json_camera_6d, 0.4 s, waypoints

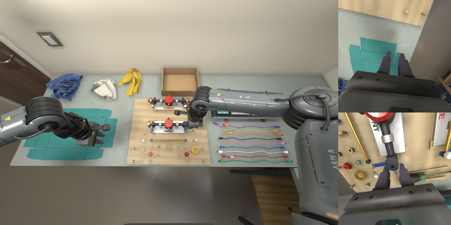R 123 70 734, -2 41 91, 2 -91 41, 29. L -332 127 601, 0 41 91, 0 91 -41, 23. Base. Head 0 66. Camera 773, 0 -41 -91
{"right": {"position": [0.123, 0.070, 0.734], "rotation": [-1.000, -0.021, -0.010, 0.015, -0.914, 0.406], "gripper": 0.029}, "left": {"position": [-0.332, 0.127, 0.601], "rotation": [1.000, 0.001, -0.005, -0.003, 0.912, -0.410], "gripper": 0.023}, "base": [0.000, 0.000, 0.000], "head": [-0.002, 1.152]}

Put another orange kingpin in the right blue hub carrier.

{"right": {"position": [0.147, 0.062, 0.683], "rotation": [-1.000, -0.017, -0.002, 0.014, -0.915, 0.404], "gripper": 0.029}, "left": {"position": [-0.252, 0.109, 0.630], "rotation": [1.000, 0.001, -0.005, -0.003, 0.912, -0.410], "gripper": 0.023}, "base": [0.000, 0.000, 0.000], "head": [-0.003, 1.152]}
